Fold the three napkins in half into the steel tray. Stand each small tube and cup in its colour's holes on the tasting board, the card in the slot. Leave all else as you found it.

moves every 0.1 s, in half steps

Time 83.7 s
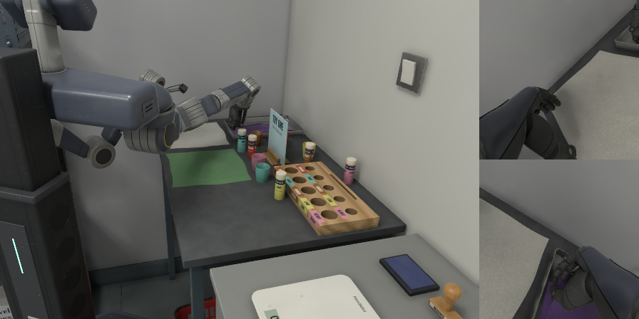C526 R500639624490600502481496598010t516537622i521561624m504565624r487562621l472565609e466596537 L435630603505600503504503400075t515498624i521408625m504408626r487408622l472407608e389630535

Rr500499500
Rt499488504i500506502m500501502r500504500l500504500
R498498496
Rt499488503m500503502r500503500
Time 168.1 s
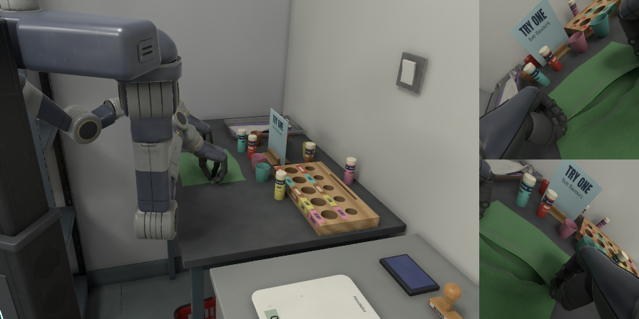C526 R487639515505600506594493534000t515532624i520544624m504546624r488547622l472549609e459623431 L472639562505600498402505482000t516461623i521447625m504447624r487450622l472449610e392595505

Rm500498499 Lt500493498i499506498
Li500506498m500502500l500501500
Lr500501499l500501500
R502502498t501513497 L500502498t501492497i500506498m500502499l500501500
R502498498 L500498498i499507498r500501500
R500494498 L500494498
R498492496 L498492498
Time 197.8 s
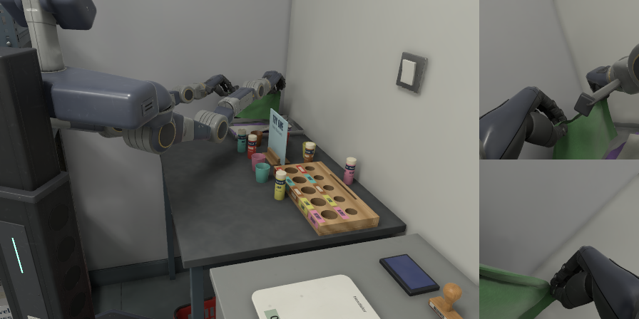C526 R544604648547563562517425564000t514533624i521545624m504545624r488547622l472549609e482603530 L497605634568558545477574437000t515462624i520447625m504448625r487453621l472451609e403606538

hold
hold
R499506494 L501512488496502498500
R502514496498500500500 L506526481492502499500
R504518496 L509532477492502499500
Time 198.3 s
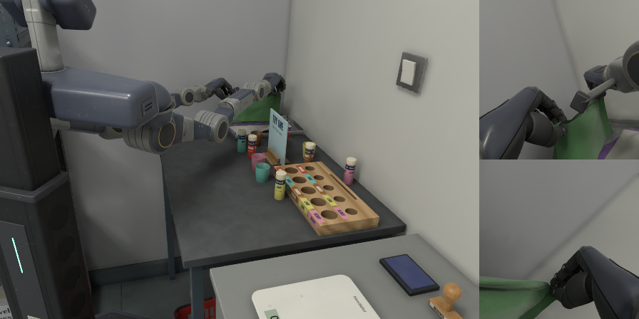C526 R544606648547564562517425564000t514533624i521545624m504545624r488547622l472549609e483603530 L498609631568560542477572435000t515462624i520447625m504448625r487453621l472451609e404607537

R505514493498500502500 L509528477490504499500
R508516481493504505500 L507524477488506497500
R510514469489506505500 L506516479485508496500
R510516465487508508500 L505516477484510498500
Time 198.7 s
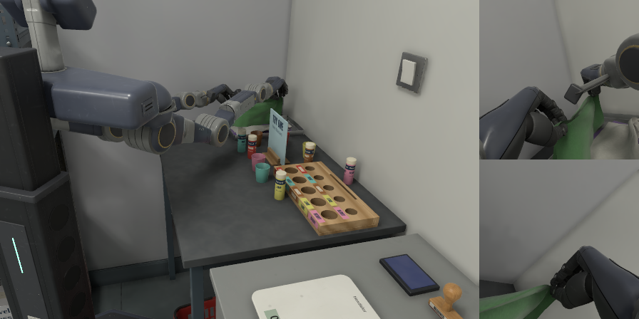C526 R547610644546569556522430568000t514534624i521545624m504546624r488547622l472549609e483606529 L501614627571562532475566429000t515462624i520447626m504448625r487453621l472451609e403609537

R514514464487508508500 L505516477482510498500
R514516466487508508500 L507514473481508496500
R514518466487508508500 L507512471483504496500
R512518466487508508500 L507514471483504494500
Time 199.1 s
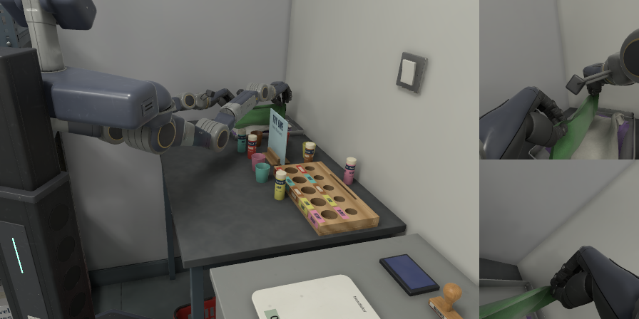C526 R550615637544577546530439573000t514534624i521545624m504546624r488547622l472549609e483609527 L503618621574564520473556422000t515462624i520447626m504448625r487453621l472451609e401611538

R510518469487508508500 L507514471481504494500
R509522471487508506500 L505516473484506498500
R509524473487510506500 L505516473486508500500
R509526473487510506500 L505518475488508499500
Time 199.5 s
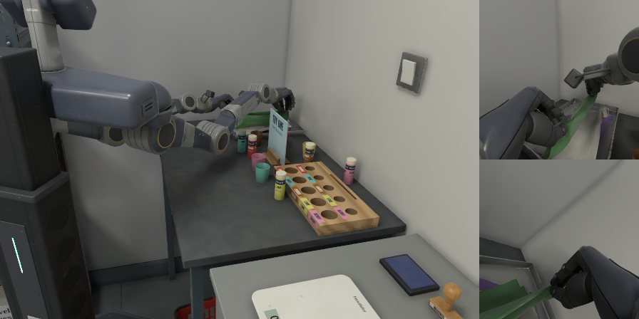C526 R553621630543583535538448576000t514534624i521545624m504546624r488547622l472549609e483611526 L505622616576564509470547417000t515462624i520447626m504448625r487453621l472451609e402612536

R509524473487510506500 L505518475488506499500
R509524475488510503500 L505522475490506501500
R507522475490510503500 L505522475490508501500
R507524475491508505500 L507524475492510501500
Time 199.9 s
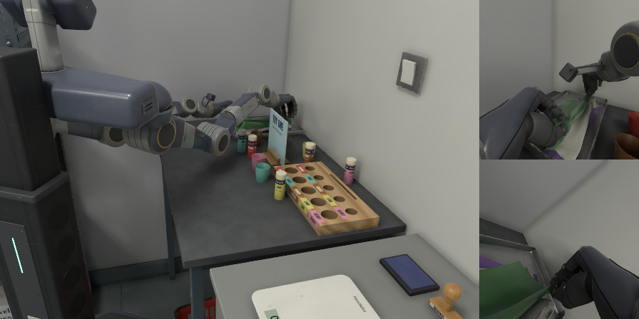C526 R555626625542587525546456578000t514534624i521545624m504546624r488547622l472549609e484612526 L507628611576565499465540415000t515462624i520447626m504448625r487453621l472451609e402612536

R507522477491508505500 L506520479492508501500
R502514486492506503500 L500512486
R499502494
hold
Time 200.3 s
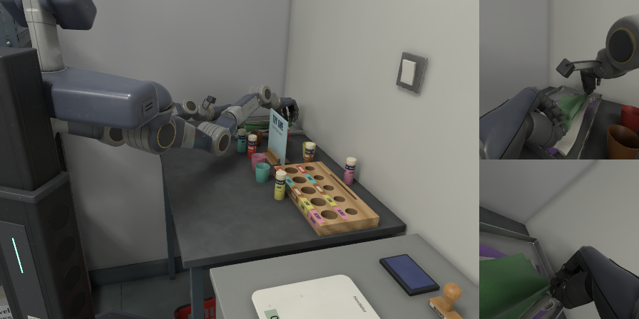C526 R556629622541589519549460578000t514534624i521545624m504546624r488547622l472549609e484612526 L508630609575565496463538415000t515462624i520447626m504448625r487453621l472451609e402612536

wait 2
R498498498
R496498500
R496498500
hold
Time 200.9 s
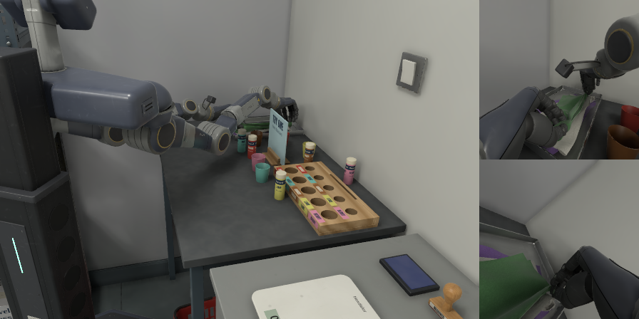C526 R556629623541589519549461578000t514534624i521545624m504546624r488547622l472549609e484611526 L508630609575566496463538415000t515462624i520447626m504448625r487453621l472451609e402612536

hold
R498496498
Li500508498m500503499
Rt501507498i500502501m500504501r499505501l499505501 L496498496t500496499i500502499m500498500r500495501l499495501
R498498496t501498500i501514503m500513501r500511500l499512501 Lt500505500i500492500m500490500r499485501l498488501
Rt501492500i500521501m500517500r499523502l500521500 Lt499512500i500484500m500484500r499482500l500482500
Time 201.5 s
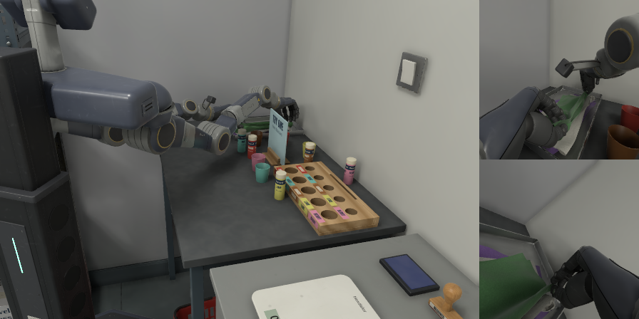C526 R556629623541589519549460578004t515534624i521552626m504554625r487555622l471558610e484611526 L508630609575565496463538415006t515464623i521443626m504442625r487443622l471443610e402612536

Rt501490500i500520500m500518500r500516500l501516500 Lt499513501i500485500r501488499
Rt500493500i500511498l501507499 Lt500508501i500492500r501491499
Ri500505499r501502499l501502499 Ll501495499
Rm500501500 Lr500497500
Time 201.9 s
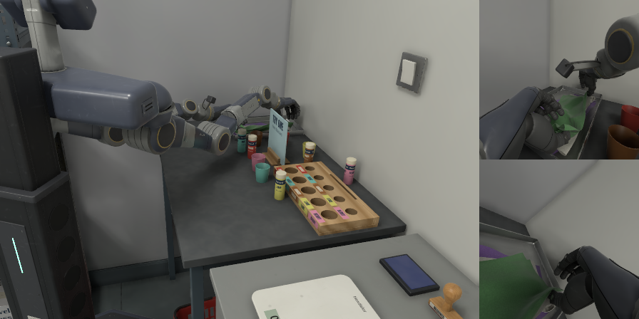C526 R556629623541589519549460578028t515525624i521568625m504569625r487568622l472570609e484611526 L508630609575565496463538415028t515475625i521432626m504432625r488431621l472431609e402612536

Ri500501500
Ll500499500
L498498496
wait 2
R498498496 L496498496
hold
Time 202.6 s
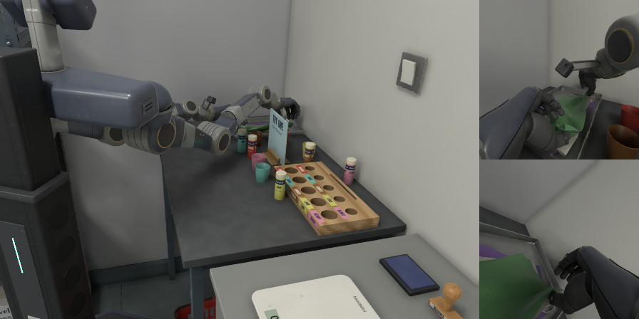C526 R556630623541589519549460578028t515525624i521568625m504568625r488569622l472570609e484611526 L509631609575565496462538415028t515475625i521432626m504432625r488431621l473429609e402612536

hold
R498498496 L496498496
hold
L496498496
L496498496
R498500496
L496498496
hold
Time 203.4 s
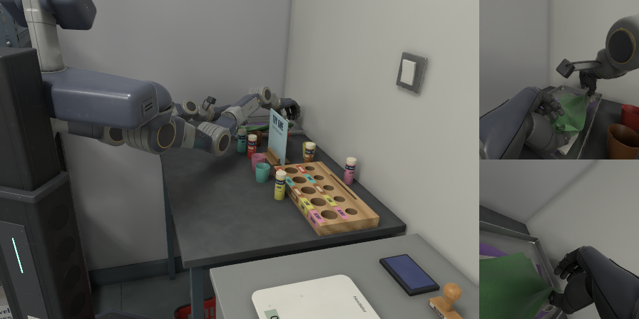C526 R556630622541589519549460578028t515525624i521568625m504568625r488569622l472570609e484612526 L509631609575566496462538415028t515475625i521432626m504432625r488431621l473429609e402612536

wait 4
L497496494
hold
hold
hold
R496494498 L496496496
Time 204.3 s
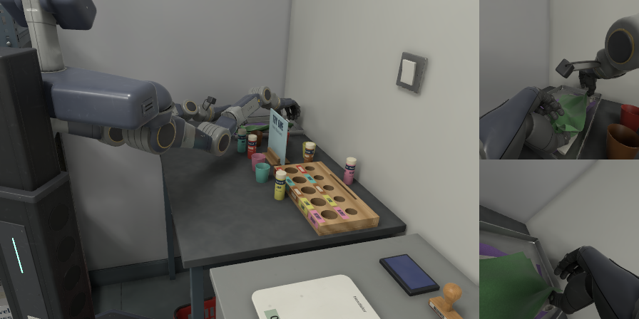C526 R556630622541589519549460578028t515525624i521568625m504568625r488569622l472570609e484612526 L509631608575565496463538415028t515475625i521432626m504432625r488431621l473429609e402612536

R496488500 L494488499
R494480501 L494478501502498500500
R494476501502500500500 L494472501502496502500
R492474501502500502500 L494472499502496502500
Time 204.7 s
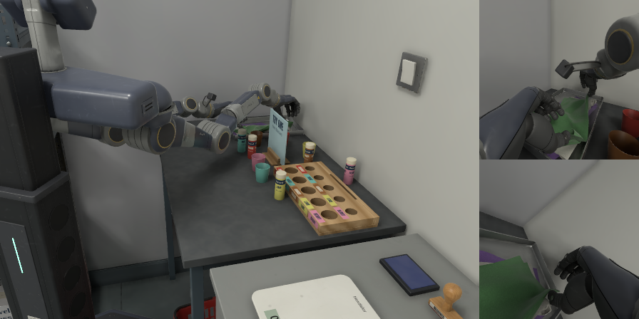C526 R556626623541589520549460577028t515525624i521568625m504568625r488569622l472570609e484610526 L508627609575566498464538415028t515475625i521432626m504432625r488431621l473429609e402612536

R492476501 L494474501
R494476503 L494476501502498500500
R494476503 L492474501504496502500
R494476501 L494476501
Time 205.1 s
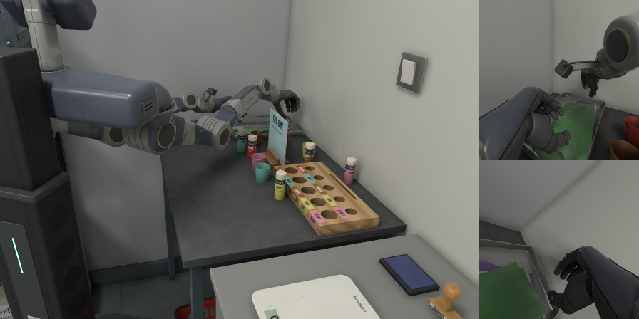C526 R555622624540589520549460577028t515525624i521568625m504568625r488569622l472570609e484607527 L507622610574567501465540415028t515475625i521432626m504432625r488431621l473429609e402612535

L496484498
hold
hold
R498496498
hold
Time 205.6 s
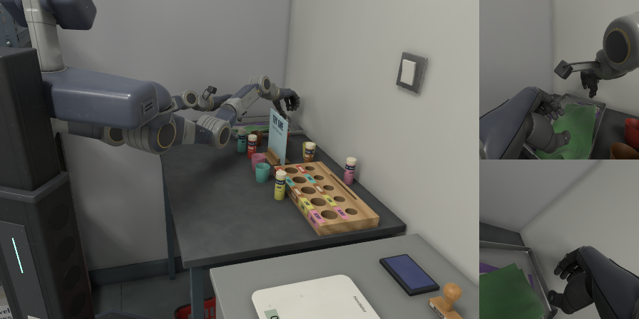C526 R555621624540589520549460578028t515525624i521568625m504568625r488569622l472570609e484607528 L507621610574567501465540415028t515475625i521432626m504432625r488431621l473429609e403611536

hold
R496490496e496488502 L496490498e499488506
R496478496e496476502 L496478498e499474506
R496464496e500462502 L496464498e498462504
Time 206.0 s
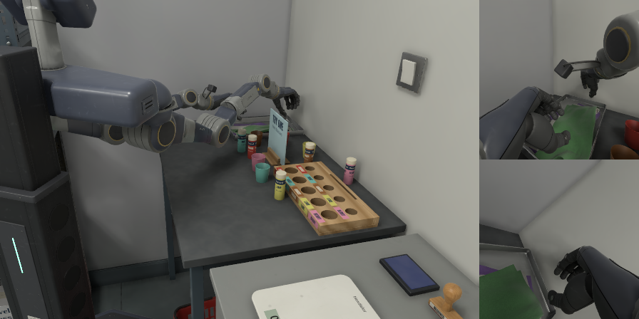C526 R555618624540589520549460577028t515525624i521568625m504568625r488569622l472570609e484605528 L507619610574567501465540415028t515475625i521432626m504432625r488431621l473429609e402609536

R498454496e502454502 L498454496e500456502
R498448496e502450504 L498448496e502454502
R498452496e502452502 L498452496e502456502
R498460496e502458500 L496460496e500458502
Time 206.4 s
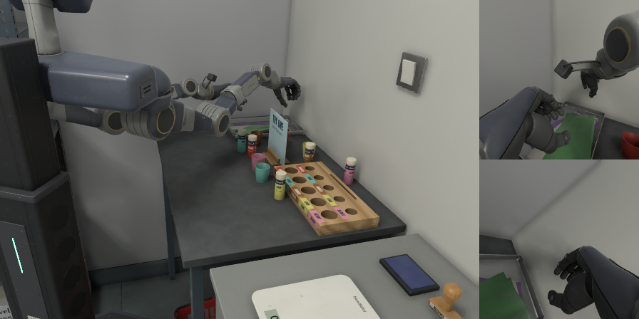C526 R555608624540589520549460577028t515525624i521568625m504568625r488569622l472570609e484596528 L507609610574567501465540415028t515475625i521432626m504432625r488431621l473429609e403600536

R498464496e502458500 L496462496e498458502
R498460498e502456500 L496460496e500456502
R496458498e502454502 L496458498e500456502
R496458496e500456502 L498458496e500456502
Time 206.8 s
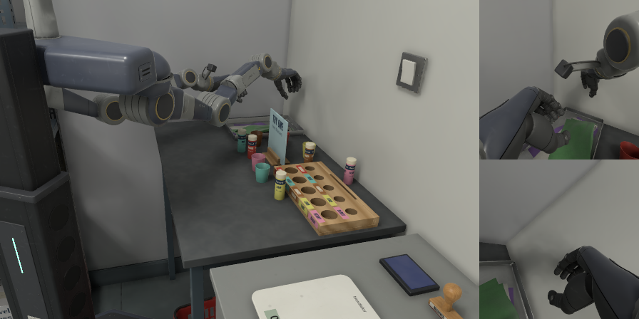C526 R555600624540589520549460577028t515525624i521568625m504568625r488569622l472570609e484587528 L507600610574567501465540415028t515475625i521432626m504432625r488431621l473429609e402592536

R496460496e500456502 L498458496e500456504
R498462496e502456500 L496460496e500456502
R498460496e502454500 L496460498e500454502
R498456496e502452502 L496458496e500454502
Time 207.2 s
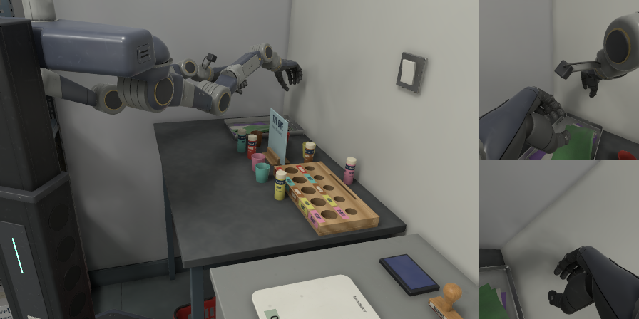C526 R555592624540589520549460577028t515525624i521568625m504568625r488569622l472570609e484579528 L507592610574567501465540415028t515475625i521432626m504432625r488431621l473429609e402583536

R496458498e502454502 L496460496e500454502
R496468498e500460500 L496470496e500458502
Re500476500 L498484496e500472502
hold
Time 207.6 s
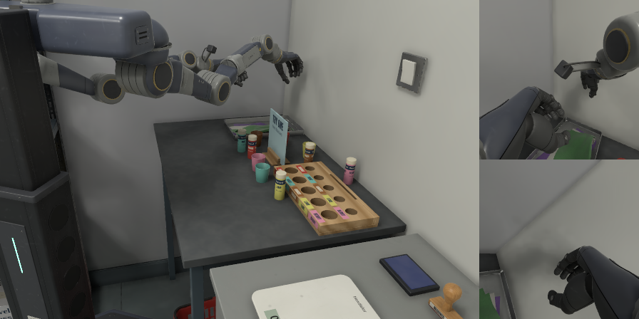C526 R555585624540589520549460577028t515525624i521568625m504568625r488569622l472570609e484572528 L507585610574567501465540415028t515475625i521432626m504432625r488431621l473429609e402576536

R498498496
L496496498
hold
hold
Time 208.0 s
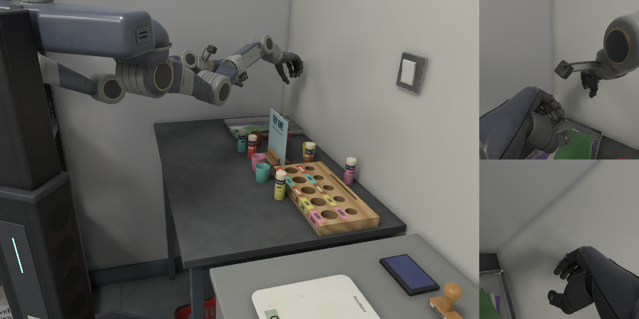C526 R555586624540589520549460577028t515525624i521568625m504568625r488569622l472570609e484572528 L507586610574567501465540415028t515475625i521432626m504432625r488431621l473429609e402576536

R494500485498496504500 L477498495502498502500
R490508469495488511500 L451500494505494505500
R489514459493484513500 L437500493505492507500
R487512457493484513500 L435498492505492507500
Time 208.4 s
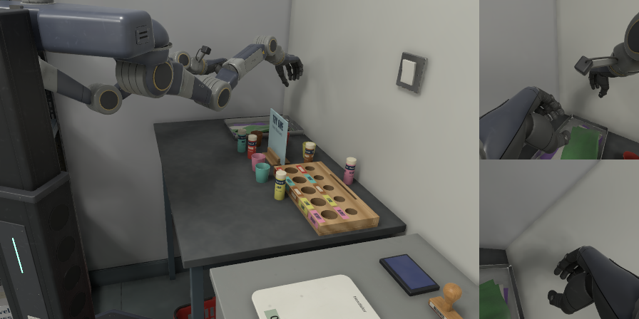C526 R553588619533592520546465582028t515525624i521568625m504568625r488569622l472570609e484576526 L499586610572569505467541415028t515475625i521432626m504432625r488431621l473429609e399585533

R489512457494484515500 L435500492507492509500
R489514459492484515500 L435502494507492509500
R489514459491484513500 L435500496505492507500
R489514459493484513500 L435500496505492507500
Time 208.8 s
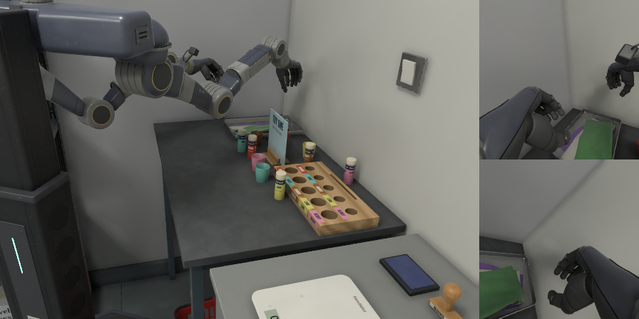C526 R551591610521596518538475589028t515525624i521568625m504568625r488569622l472570609e485580523 L485587609567573513470543415028t515475625i521432626m504432625r488431621l473429609e393595529

R489514459493486513500 L433500496505492509500
R489512459492484515500 L435500494505494509500
R492516463491484513500 L438506487505492511500
R494520468493484511500 L441512477504490514500
